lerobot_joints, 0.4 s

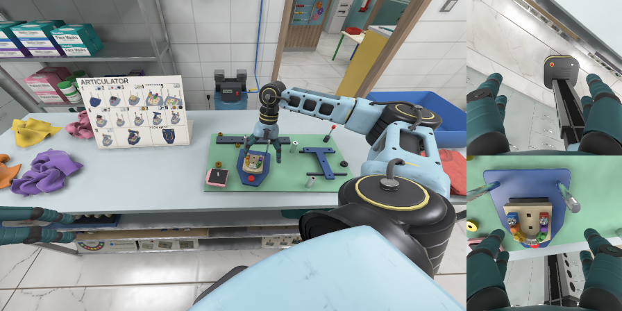R joints 60 78 -65 105 -83 92 -20, 395 -353 103, -18 18 -97, -70 -71 0, 110, tips 19 -63 131, 19 63 131, -19 63 132, -19 -63 132. L joints 125 65 -100 128 -65 98 -27, 350 216 275, 0 0 -100, 0 -100 0, 112, tips 19 66 131, 19 -66 131, -19 -66 131, -19 66 131. Torso joints 737. Base. Head -33 50. Camera 118 -43 573, 54 -35 -76, -55 -84 0
{"right_j1.pos": 60.2, "right_j2.pos": 78.0, "right_j3.pos": -65.1, "right_j4.pos": 104.8, "right_j5.pos": -82.9, "right_j6.pos": 92.2, "right_j7.pos": -19.7, "right_grip.pos": 98, "right_thumb_x.pos": 18.6, "right_thumb_y.pos": -62.7, "right_thumb_z.pos": 131.4, "right_index_x.pos": 18.6, "right_index_y.pos": 63.0, "right_index_z.pos": 131.2, "right_middle_x.pos": -18.6, "right_middle_y.pos": 63.3, "right_middle_z.pos": 131.6, "right_ring_x.pos": -18.6, "right_ring_y.pos": -63.3, "right_ring_z.pos": 131.7, "left_j1.pos": 124.7, "left_j2.pos": 64.9, "left_j3.pos": -100.2, "left_j4.pos": 127.6, "left_j5.pos": -65.4, "left_j6.pos": 98.0, "left_j7.pos": -26.8, "left_grip.pos": 100, "left_thumb_x.pos": 18.6, "left_thumb_y.pos": 66.1, "left_thumb_z.pos": 131.0, "left_index_x.pos": 18.6, "left_index_y.pos": -66.1, "left_index_z.pos": 131.0, "left_middle_x.pos": -18.6, "left_middle_y.pos": -66.1, "left_middle_z.pos": 131.0, "left_ring_x.pos": -18.6, "left_ring_y.pos": 66.1, "left_ring_z.pos": 131.0, "t1.pos": 737.2, "forward.pos": 0.0, "left.pos": 0.0, "turn_left.pos": 0.0, "pan.pos": -33.2, "tilt.pos": 49.7}

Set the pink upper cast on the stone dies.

{"right_j1.pos": 62.0, "right_j2.pos": 71.3, "right_j3.pos": -65.0, "right_j4.pos": 109.6, "right_j5.pos": -88.6, "right_j6.pos": 92.9, "right_j7.pos": -9.4, "right_grip.pos": 75, "right_thumb_x.pos": 18.6, "right_thumb_y.pos": -51.9, "right_thumb_z.pos": 131.9, "right_index_x.pos": 18.6, "right_index_y.pos": 49.2, "right_index_z.pos": 132.2, "right_middle_x.pos": -18.6, "right_middle_y.pos": 50.3, "right_middle_z.pos": 132.7, "right_ring_x.pos": -18.6, "right_ring_y.pos": -51.0, "right_ring_z.pos": 132.7, "left_j1.pos": 124.7, "left_j2.pos": 64.9, "left_j3.pos": -100.2, "left_j4.pos": 127.5, "left_j5.pos": -65.4, "left_j6.pos": 98.0, "left_j7.pos": -26.9, "left_grip.pos": 100, "left_thumb_x.pos": 18.6, "left_thumb_y.pos": 66.1, "left_thumb_z.pos": 131.0, "left_index_x.pos": 18.6, "left_index_y.pos": -66.1, "left_index_z.pos": 131.0, "left_middle_x.pos": -18.6, "left_middle_y.pos": -66.1, "left_middle_z.pos": 131.0, "left_ring_x.pos": -18.6, "left_ring_y.pos": 66.1, "left_ring_z.pos": 131.0, "t1.pos": 737.1, "forward.pos": 0.0, "left.pos": 0.0, "turn_left.pos": 0.0, "pan.pos": -33.2, "tilt.pos": 49.7}
